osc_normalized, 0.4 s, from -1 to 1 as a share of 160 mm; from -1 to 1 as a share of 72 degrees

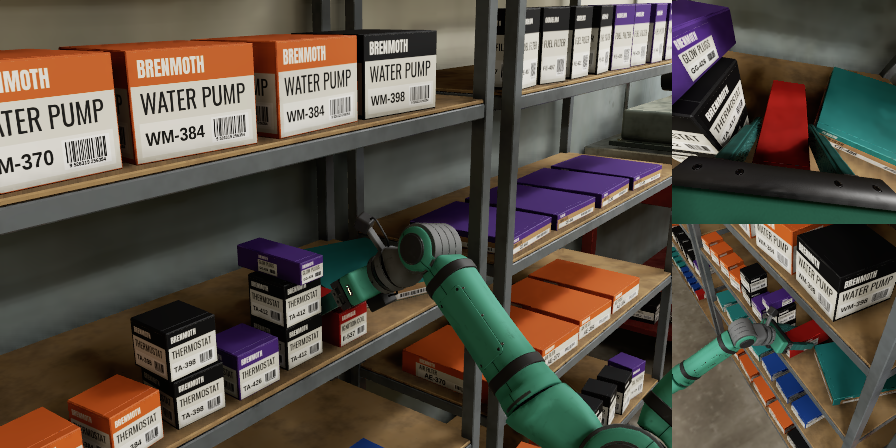R 235 -726 35, 0 -82 -58, -100 0 0, 82. Camera 1070 62 534, -71 -64 -29, -66 75 -2

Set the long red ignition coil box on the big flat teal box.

[-0.002, -0.029, -0.011, 0.000, 0.000, 0.000, -0.22]
